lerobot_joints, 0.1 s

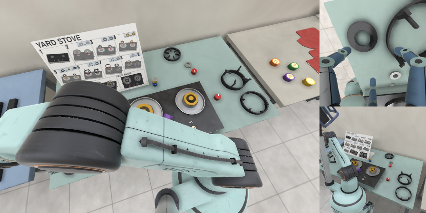R joints -71 44 78 -12 56 118, 170 567 87, 1 -2 -100, 77 -64 1, 112, tips 0 -64 147, 55 32 146, -55 32 147. Torso joints 220. Base. Head -17 66. Camera 33 192 664, 39 -12 -91, -30 -96 0
{"j1.pos": -71.4, "j2.pos": 44.4, "j3.pos": 77.6, "j4.pos": -12.1, "j5.pos": 56.1, "j6.pos": 118.0, "grip.pos": 79, "thumb_x.pos": 0.0, "thumb_y.pos": -64.2, "thumb_z.pos": 146.9, "index_x.pos": 55.2, "index_y.pos": 32.1, "index_z.pos": 146.5, "middle_x.pos": -55.1, "middle_y.pos": 32.2, "middle_z.pos": 146.7, "t1.pos": 220.0, "forward.pos": 0.0, "left.pos": 0.0, "turn_left.pos": 0.0, "pan.pos": -17.2, "tilt.pos": 65.8}

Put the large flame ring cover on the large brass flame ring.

{"j1.pos": -73.5, "j2.pos": 50.9, "j3.pos": 69.0, "j4.pos": -11.3, "j5.pos": 58.1, "j6.pos": 118.3, "grip.pos": 79, "thumb_x.pos": 0.0, "thumb_y.pos": -64.1, "thumb_z.pos": 146.9, "index_x.pos": 55.4, "index_y.pos": 32.6, "index_z.pos": 147.1, "middle_x.pos": -54.9, "middle_y.pos": 31.9, "middle_z.pos": 146.9, "t1.pos": 220.0, "forward.pos": 0.1, "left.pos": 0.0, "turn_left.pos": 0.0, "pan.pos": -17.3, "tilt.pos": 65.7}
